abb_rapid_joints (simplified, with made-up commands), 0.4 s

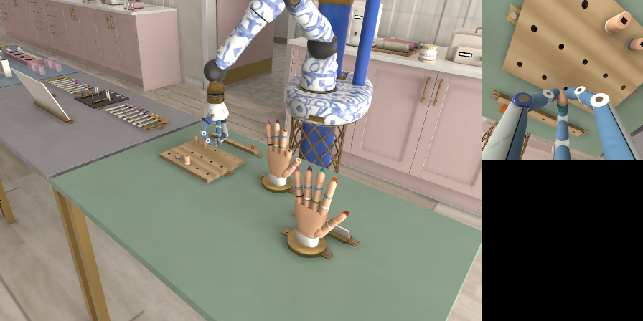R joints 14 49 -30 104 39 37 42, 433 -277 58, 1 0 -100, -34 -94 0, 12, tips 0 -14 146, 12 7 146, -12 7 146. Torso joints 592. Base. Camera 1477 210 622, -82 -31 -49, -36 93 2
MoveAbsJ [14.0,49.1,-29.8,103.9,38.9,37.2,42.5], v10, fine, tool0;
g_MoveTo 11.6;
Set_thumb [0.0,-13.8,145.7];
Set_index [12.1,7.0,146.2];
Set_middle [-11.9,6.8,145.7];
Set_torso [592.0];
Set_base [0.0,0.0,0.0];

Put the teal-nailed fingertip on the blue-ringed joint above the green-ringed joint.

MoveAbsJ [1.3,41.3,-35.7,106.7,33.8,42.8,54.3], v300, fine, tool0;
g_MoveTo 0.2;
Set_thumb [0.0,0.8,137.6];
Set_index [-7.6,-3.8,132.8];
Set_middle [5.9,-3.3,133.8];
Set_base [0.2,0.0,0.0];
